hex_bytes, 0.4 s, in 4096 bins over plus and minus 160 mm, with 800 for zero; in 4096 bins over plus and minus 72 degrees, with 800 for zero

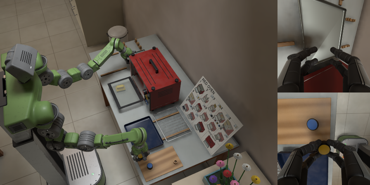R -51 1384 643, 1 100 0, -92 1 -39, 11, tips 19 -12 145, 18 15 145, -18 14 145, -18 -13 146. L -101 1356 1473, 49 85 19, 79 -53 32, 34, tips 18 25 147, 18 -25 146, -18 -24 146, -18 24 147. Base. Camera 1442, -3 77 64, 100 5 0

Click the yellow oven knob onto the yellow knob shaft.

4925E55F387880C782FFF800800800800800800800800800800800800800800800800800800BC8800800800800800800800800800800800800800800800
